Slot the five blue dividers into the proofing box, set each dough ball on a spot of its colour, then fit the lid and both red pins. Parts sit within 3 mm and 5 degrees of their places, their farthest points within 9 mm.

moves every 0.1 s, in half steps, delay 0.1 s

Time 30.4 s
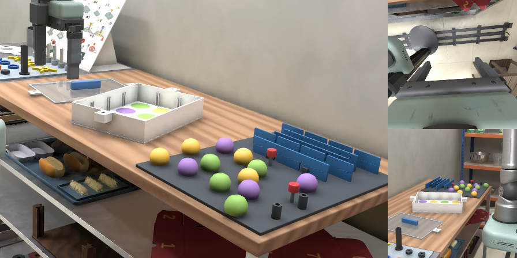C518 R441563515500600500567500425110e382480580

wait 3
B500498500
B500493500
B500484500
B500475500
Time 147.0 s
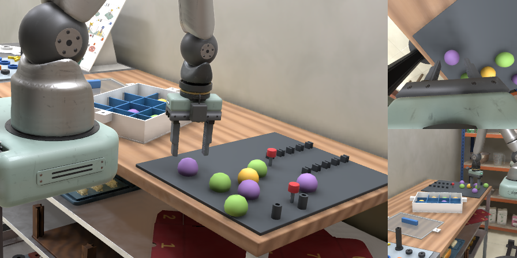C518 R506611548500600500596500528058e485465534

R500536500
R499544498
R500536500
R500522500
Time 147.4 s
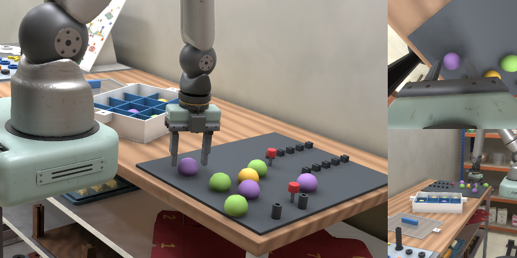C518 R506618548500600500596500527058e491470538

hold
R500502500
hold
R500500500500500500497
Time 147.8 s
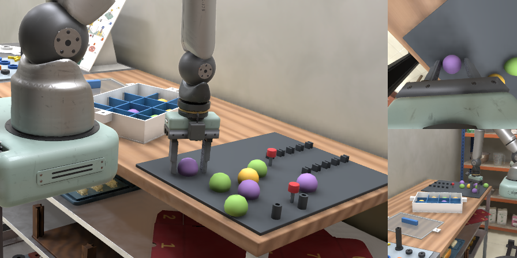C518 R506621548500600500596500528058e494473539

R500500500500500500496
R500500500500500500497
hold
R500500500500500500497
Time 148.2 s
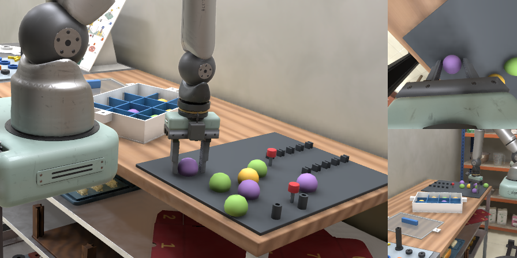C518 R506621548500600500596500528052e494473539

hold
R500500500500500500497
hold
R500500500500500500497
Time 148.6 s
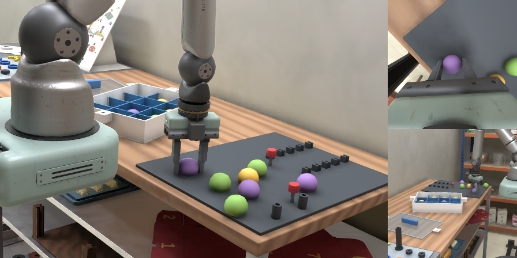C518 R506621548500600500596500528046e494473539

hold
hold
R500500500500500500497
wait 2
R500500500500500500497
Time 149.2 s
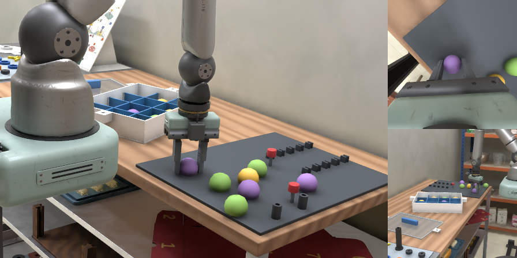C518 R506621548500600500596500528042e494473539

R500500500500500500496
R500500500500500500508
R500500500500500500508
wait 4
R500488500
R500472500
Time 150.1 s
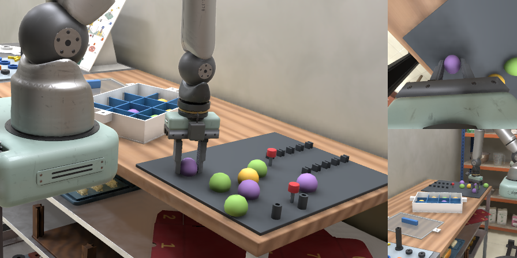C518 R506621548500600500596500528040e494473539

R500450500
R499432505
R498426527
R499432552
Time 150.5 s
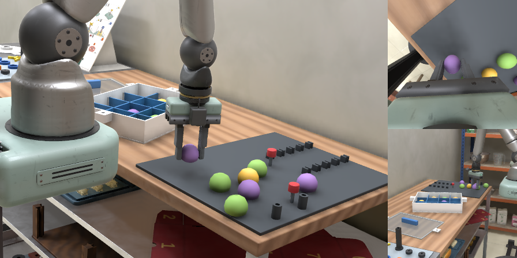C518 R506611548500600500596500527040e485465534

R498446578e440482517
R496462595e457498533
R496478607
R496488607
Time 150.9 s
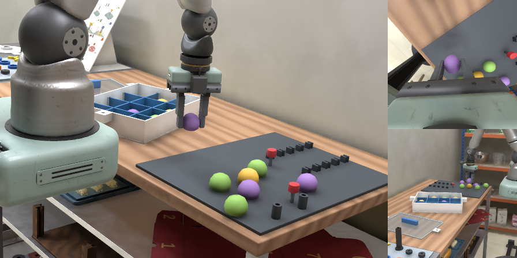C518 R505598564500600500596500528040e472460536

R496494607
R495498608
R495502608
R495502608
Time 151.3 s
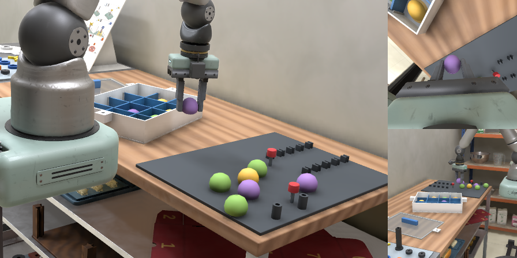C518 R505597587500600500596500527040e469465547

R495500608
R496500607
R496500607
R496500607
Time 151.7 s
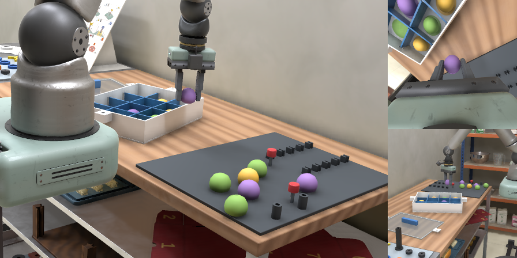C518 R503597611500600500596500528040e469473559

R496500607
R497504609
R495508608e493568558
R495512605
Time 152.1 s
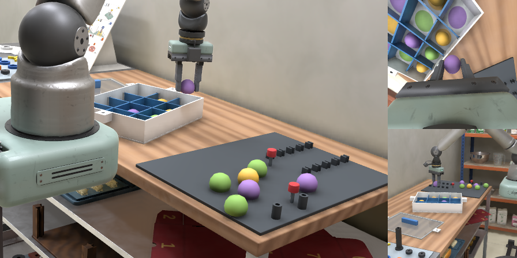C518 R503597635500600500596500528040e468485571

R495518594
R498526575
R500528547
R501528521
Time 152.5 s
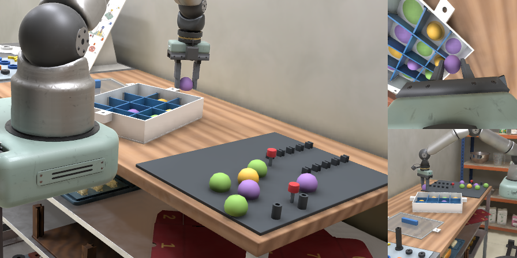C518 R502601655500600500596500528040e468501582

R500522504
R500516500
R500508500
R500504500
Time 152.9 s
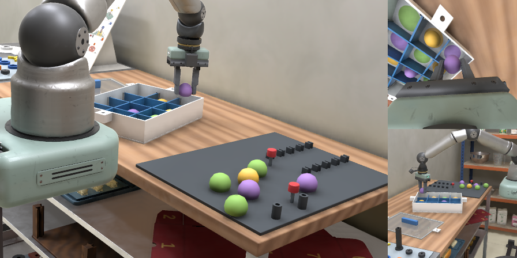C518 R502606658500600500596500528040e469506584

hold
hold
hold
R500510500
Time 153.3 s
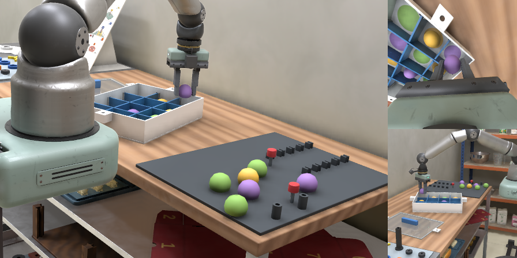C518 R502607658500600500596500528040e469506584

R500522500
R500540500
R502550499
R502550499
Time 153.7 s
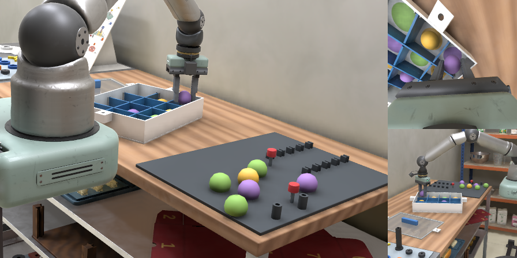C518 R501613658500600500596500528040e469509585

R501540502
R500528500
R500518500500500500510
R500508500500500500509
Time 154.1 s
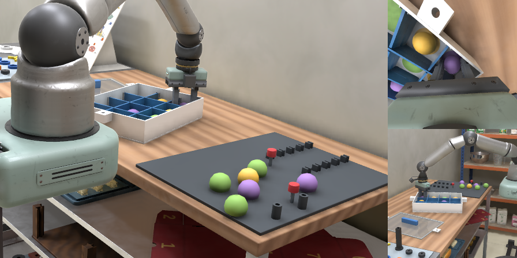C518 R502621658500600500596500528040e470515587

hold
hold
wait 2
R500488500
R500472500
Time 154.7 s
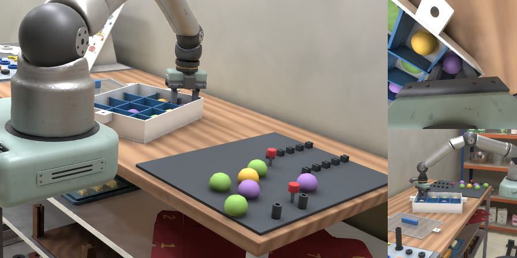C518 R502621658500600500596500528049e470515587

R500450500
R501434497
R504430491
R509438480
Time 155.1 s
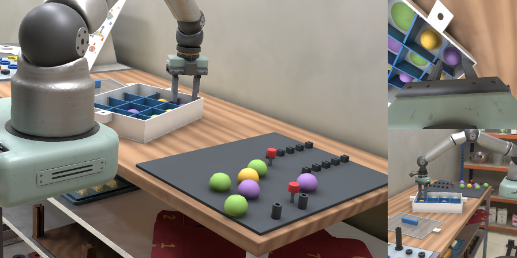C518 R502610658500600500596500528049e470509585

R519450454
R530462429500500500510
R536474411e508432455
R539484405
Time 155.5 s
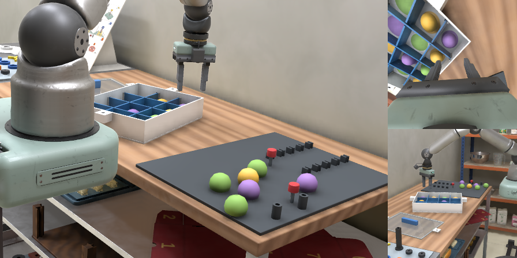C518 R507600646500600501596500528059e471496578

R539490402
R541496401
R541500401
R539500402
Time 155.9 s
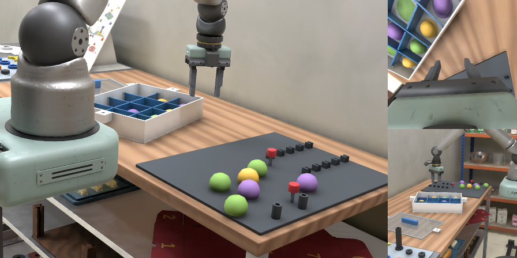C518 R516598624500600501596500528059e474484567

R539500402
R541500401
R541500401
R541500401e518478459
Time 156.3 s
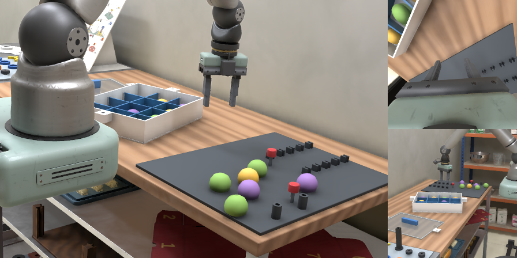C518 R525598602500600501596500528059e480476557

R540500404
R540500404
R541502401
R541506401
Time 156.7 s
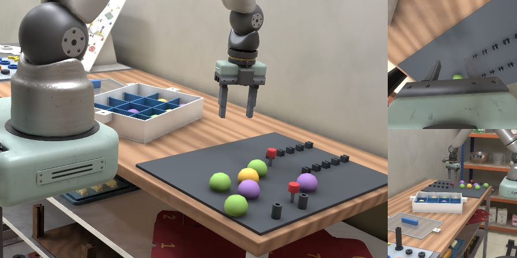C518 R534598581500600501596500528059e484472547

R540512404
R540518406
R533530419
R524538439
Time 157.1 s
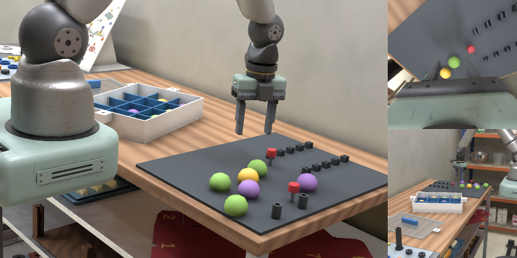C518 R542601560500600501596500528059e492470537

R513538467
R504532488
R502522499
R500514500
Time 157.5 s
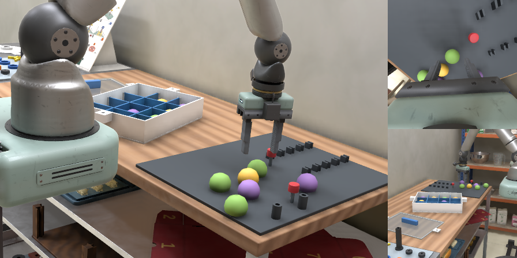C518 R545609554500600500596500528059e498474534

R500508500
R500504500
R500502500
hold
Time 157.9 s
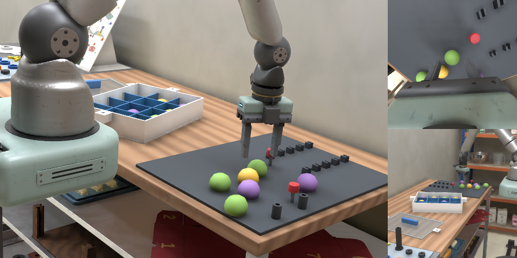C518 R545611554500600500596500528059e500475535

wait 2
R500510500
R500524500
R502538499
R502544499
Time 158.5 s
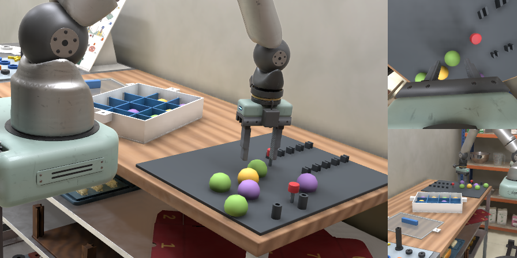C518 R545613554500600500596500528059e501477536

R500536500
R498520501
R500508500
hold
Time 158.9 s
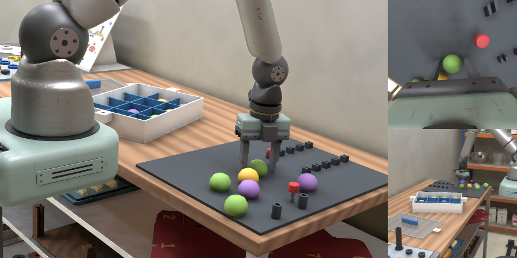C518 R545620553500600500596500528059e505482537

hold
R498500501500500500497
hold
R500500500500500500497
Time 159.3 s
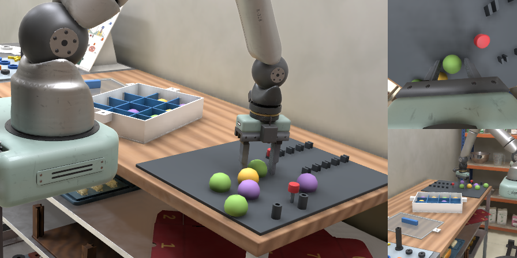C518 R545621553500600500596500528055e506482537

hold
R500500500500500500497
hold
R500500500500500500497
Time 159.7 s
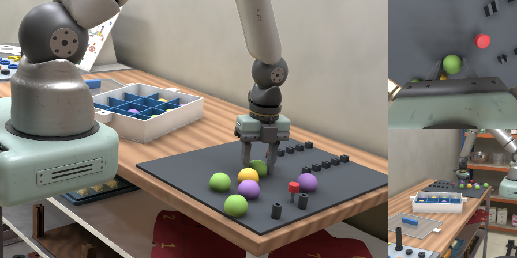C518 R545621553500600500596500528049e506482537

hold
R500500500500500500497
hold
hold
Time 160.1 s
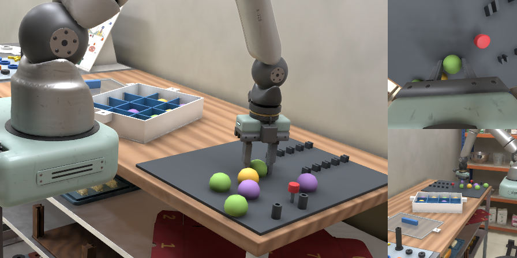C518 R545621553500600500596500528044e506482537

R500500500500500500497
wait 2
R500488500
R500474500500500500497
R500450500500500500496
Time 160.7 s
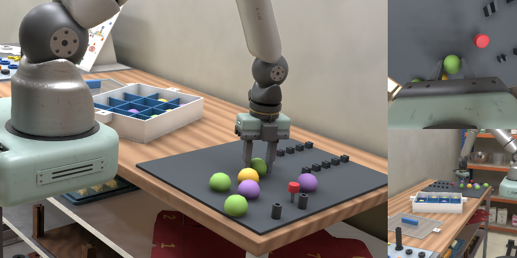C518 R545619553500600500596500528042e505481537

R496432505498500501508e455458494
R480426517e442454500
R459432529500500500508e436454501
R440446543e434460507
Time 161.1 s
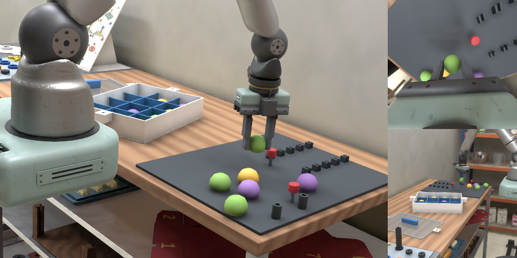C518 R542605556500600500596500528040e496473536

R426462556e438468514
R417478564
R414486563
R414494563
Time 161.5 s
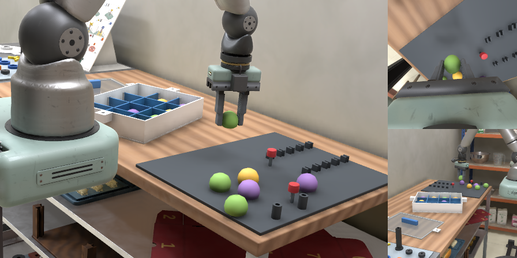C518 R525597568500600500596500527039e482466538

R417498564
R415500565
R414500563
R414500563
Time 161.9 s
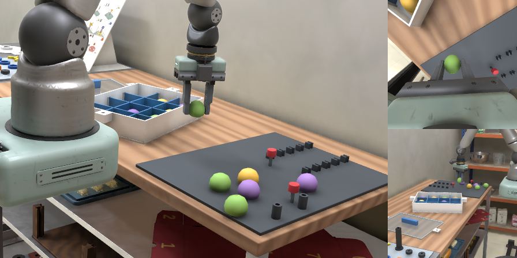C518 R506597582500600500596500528039e472464544

R415500565
R415500565
R416500562
R416502562e450510530
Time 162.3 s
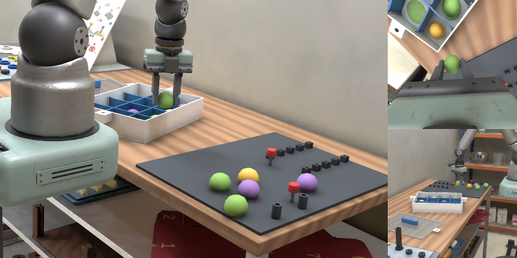C518 R487597596500600500596500528039e462464550

R414504563
R415506565
R419512563
R428520555
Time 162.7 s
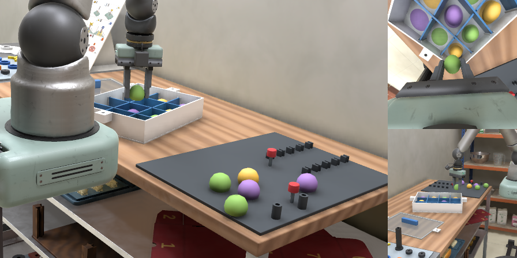C518 R469598610500600500596500527039e452467556

R441526542
R466528525
R486528511
R497522502
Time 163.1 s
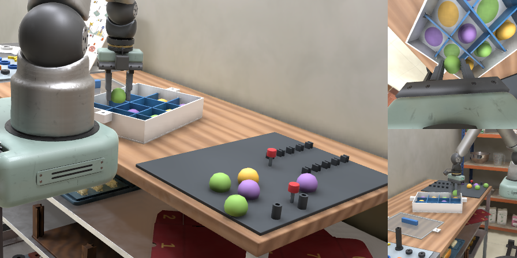C518 R458604618500600500596500527039e446473564

R500514500
R502508499
R500504500
hold
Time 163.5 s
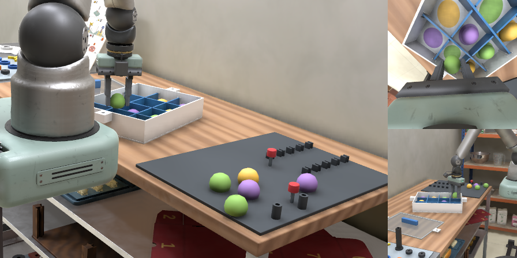C518 R458607618500600500596500528039e446475566

R500500500
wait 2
R500510500
R500522500
R500538500
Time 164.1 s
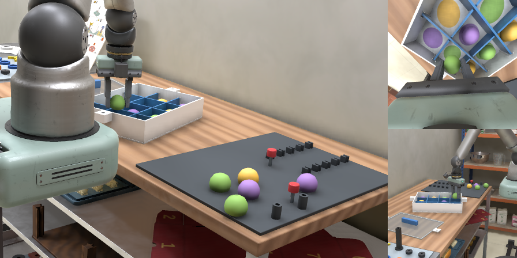C518 R458608618500600500596500528039e446475567

R500550500
R500550500
R500542500
R500528500
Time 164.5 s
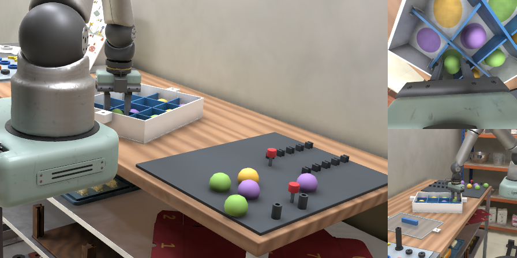C518 R458619618500600500596500528039e447481572

R500516500500500500510
R500506500500500500509
hold
hold
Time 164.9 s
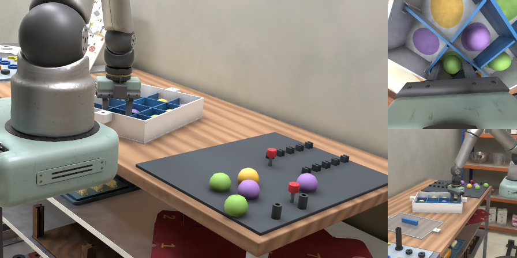C518 R458622618500600500596500528048e448484575

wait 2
R500488500
R500474500
R500452500
R501434497
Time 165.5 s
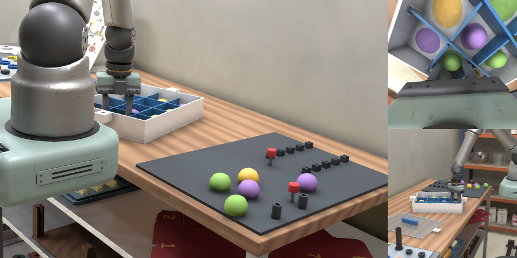C518 R458618618500600500596500528048e448482573

R506430494e489456458
R515438486
R533452466
R556462446500500500510
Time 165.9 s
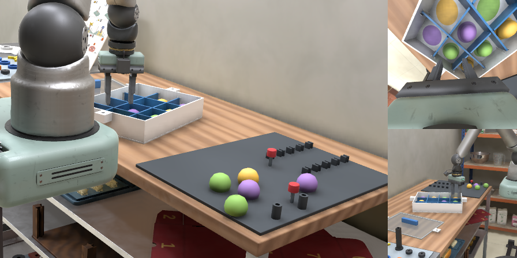C518 R460603616500600500596500528048e446473564

R569474433
R574484428
R575492427
R577496426
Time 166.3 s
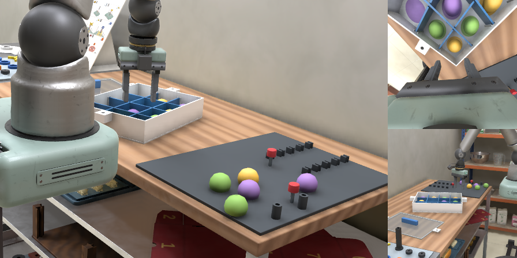C518 R475598601500600501596500528058e454466554

R577498426
R577500426
R576500424
R574500425
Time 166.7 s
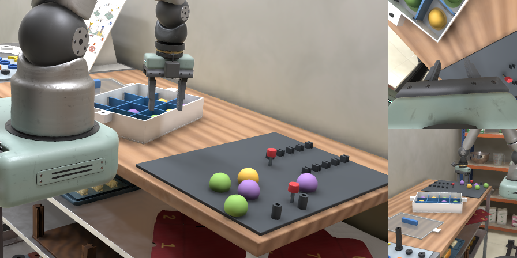C518 R492598584500600501596500528058e463463546

R575500427e533496473
R577500426e534498475
R577500426e540500469
R577500426
